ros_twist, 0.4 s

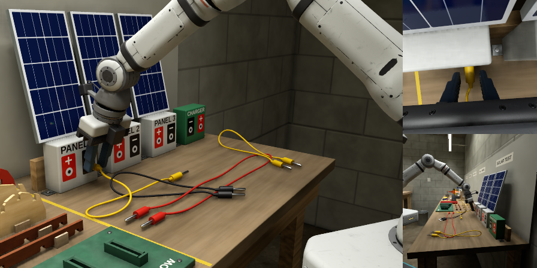R 584 453 54, 28 19 -94, 55 -84 -1, 32. Camera -331 595 375, 88 -39 -26, -39 -92 3

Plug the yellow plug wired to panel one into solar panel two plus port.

twist: {linear: {x: -0.023, y: -0.019, z: 0.033}, angular: {x: 0.00, y: 0.00, z: -0.03}}
gripper: {position: 0.032}
